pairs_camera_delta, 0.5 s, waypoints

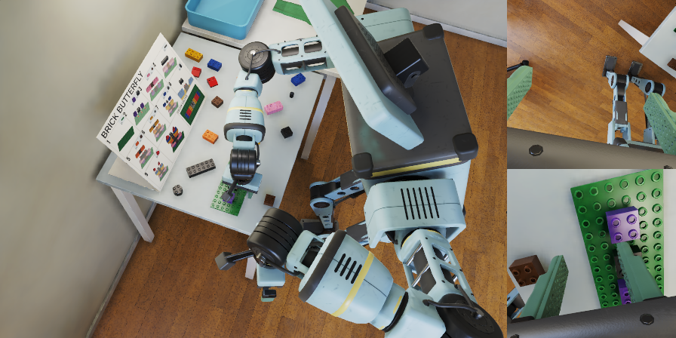R -38 72 1324, -5 44 90, -95 -30 9, 49. L 25 201 849, -5 45 89, -3 -90 44, 110. Base. Camera 2023, 5 -45 -89

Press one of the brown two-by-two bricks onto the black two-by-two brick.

R: position x=+90 y=+10 z=+10 rotation rx=+0.1 ry=-0.7 rz=-1.8 | L: position x=+0 y=+0 z=+0
